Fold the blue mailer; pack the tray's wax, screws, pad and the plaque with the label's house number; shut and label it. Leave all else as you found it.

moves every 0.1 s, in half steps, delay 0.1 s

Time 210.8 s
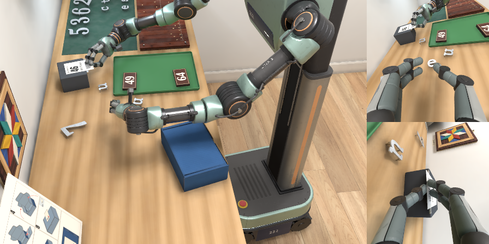C544 R393764616451518415477403492000t500492646i512507647m488510647e493717657 L437753537467547582594527522020t500519646i512482646m488482646e533723512

Rt500510495
R506492500i500492497m500492497
R509476505
R512460510i500492497
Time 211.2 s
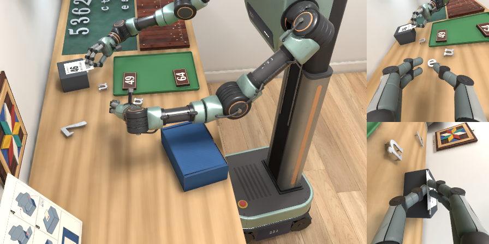C544 R393763616451518415477403492000t500493645i512506646m488509646e495719658 L437753537467547582594527522020t500519646i512482646m488482646e533723512

R515446513m500494498
R517436513
R517430513
R518428516500500500500t500506498i500495498m500497499
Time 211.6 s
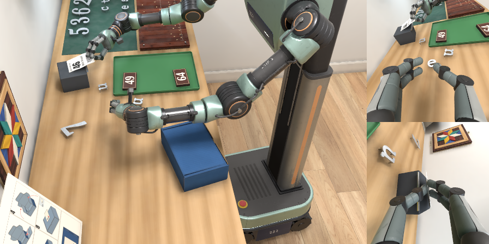C544 R396752619451519415477403492000t500494645i512506646m488508646e504725666 L437753537467547582594527521020t500519646i512482646m488482646e533723512

R517430515
R518430516
R515438513m500496498
R510464507
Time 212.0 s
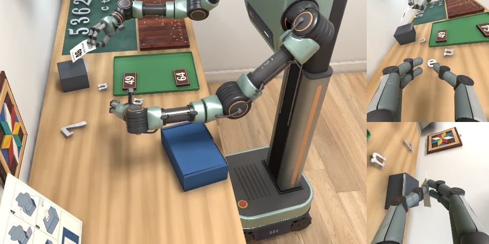C544 R398740622450519415477403492000t500494645i512506646m488509646e507726672 L437753537467547582594527522020t500519646i512482646m488482646e533723512

hold
hold
hold
B498503500
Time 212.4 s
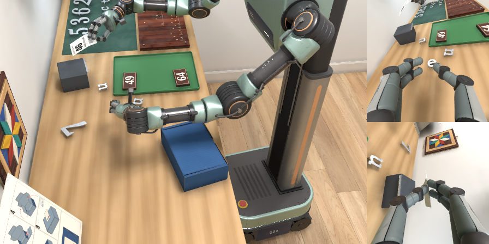C544 R399736623451519415477403492000t500494645i512506647m488509646e508726674 L437753537467547582594527522020t500519646i512482646m488482646e533723512

B494510500
B488520500
B481530500
B476538500
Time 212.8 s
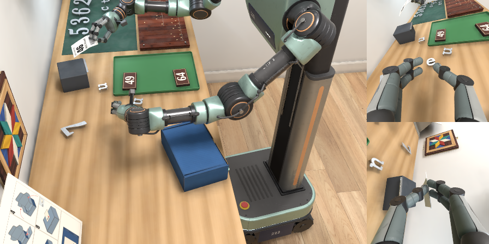C544 R402737621451518415477403492000t500494645i512506647m488509646e512726671 L440753535468548582594527521020t500519646i512482646m488482646e536723509

B471546500
B468552500
B465556500
R502496499t500505497i500494497 B464558500
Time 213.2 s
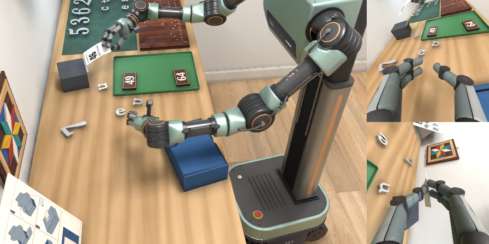C544 R418736606451519415477403492000t500494645i512506647m488509646e528726657 L456753520467547582594527521020t500519646i512482646m488482646e552724495

B462560500
B463559500
B464558500
B467553499
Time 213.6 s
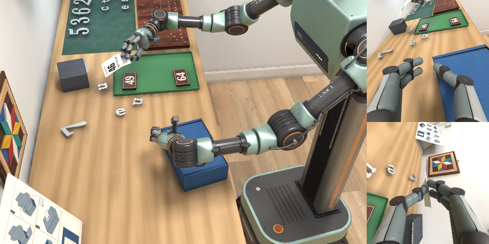C544 R443736584451519415477403492000t500493645i512505646m488508646e554726633 L480752499467547582594527522020t500519646i512482646m488482646e579723472

B470548500
B474541500
B478535500
B485525500
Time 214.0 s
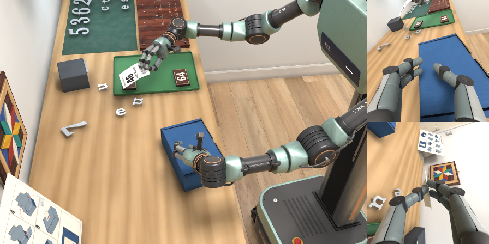C544 R458736570450519415477403492000t500493645i512505646m488508646e567726622 L496753485467547582594527522020t500519646i512482646m488482646e591723460

B490515500
B496506500
hold
hold
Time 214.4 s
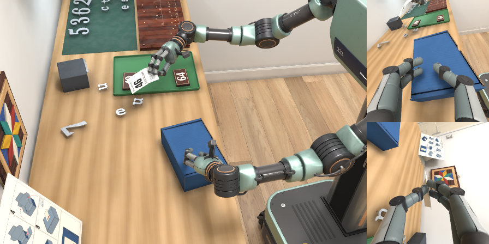C544 R465735565450519415477403492000t500493645i512505646m488508646e573726616 L502753479467547582594528522020t500519646i512482646m488482646e598723454

hold
hold
hold
hold
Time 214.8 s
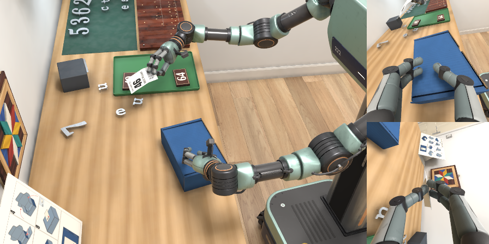C544 R464736565450519415477403492000t500493645i512505646m488508646e573726616 L502753480468547582594527521020t500519646i512482646m488482646e598723455

hold
hold
hold
R508496494
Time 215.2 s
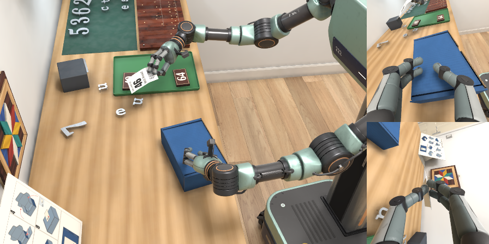C544 R464736565450519415477403492000t500493645i512505646m488508646e573726616 L502753480467547582594527521020t500519646i512482646m488482646e598723454

R529498462501500498500 L508496500
R551502429501500496500 L510498501
R565502410499498496500
R567500409499498496500
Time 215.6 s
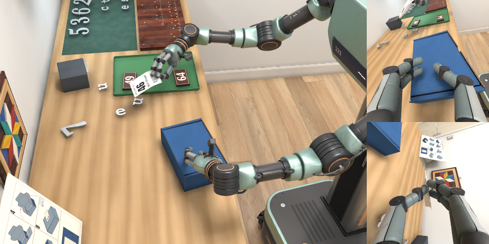C544 R471736556451520415475403492000t500493645i512505646m488508646e580732614 L503753480468547582594527521020t500519646i512482646m488482646e599724455

R567502409499498496500
R565502408499498496500
R565502408500498494500
R568502407
